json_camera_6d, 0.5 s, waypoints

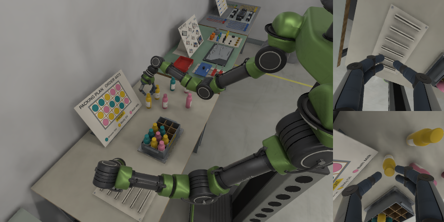R -126 -124 1344, -4 70 71, 91 -27 31, 29, tips 0 -23 144, 12 22 146, -12 22 146. L -203 316 865, -5 70 72, 12 -71 70, 19, tips 0 19 145, 12 -17 147, -12 -18 147. Base. Camera 1018, 4 -70 -71
{"right": {"position": [-0.126, -0.124, 1.344], "rotation": [-0.411, -0.663, 0.625, 0.911, -0.270, 0.313], "gripper": 0.029, "thumb": [0.000, -0.023, 0.144], "index": [0.012, 0.022, 0.146], "middle": [-0.012, 0.022, 0.146]}, "left": {"position": [-0.203, 0.316, 0.865], "rotation": [-0.992, -0.117, 0.049, 0.118, -0.708, 0.696], "gripper": 0.019, "thumb": [0.000, 0.019, 0.145], "index": [0.012, -0.017, 0.147], "middle": [-0.012, -0.018, 0.147]}, "base": [0.000, 0.000, 0.000]}

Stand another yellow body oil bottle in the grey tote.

{"right": {"position": [-0.126, -0.107, 1.359], "rotation": [-0.405, -0.666, 0.626, 0.914, -0.264, 0.309], "gripper": 0.024, "thumb": [0.000, -0.023, 0.146], "index": [0.012, 0.022, 0.146], "middle": [-0.012, 0.022, 0.146]}, "left": {"position": [-0.203, 0.316, 0.865], "rotation": [-0.992, -0.117, 0.049, 0.118, -0.709, 0.695], "gripper": 0.019, "thumb": [0.000, 0.019, 0.145], "index": [0.012, -0.017, 0.147], "middle": [-0.012, -0.017, 0.147]}, "base": [0.000, 0.000, 0.000]}
